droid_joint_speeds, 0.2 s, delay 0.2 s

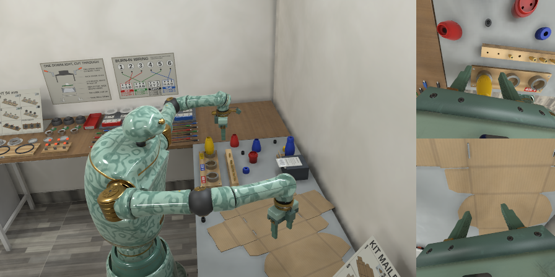R joints 114 5 -108 38 -104 105 -139, 682 -117 110, 0 0 -100, 68 73 0, 66. L joints 101 101 -75 111 140 -126 -117, 359 528 138, -1 -1 -100, 14 -99 1, 60. Torso joints 206. Base. Camera 658 -1069 1045, -20 84 -49, 98 20 -6

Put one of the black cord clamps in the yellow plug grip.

[0.00, 0.01, 0.00, 0.02, 0.00, 0.00, 0.01, 0.40, -0.25, -0.52, -0.16, -0.72, -0.43, 0.56, 0.41, 0.45, 0.000, 0.000, 0.000, 0.00]
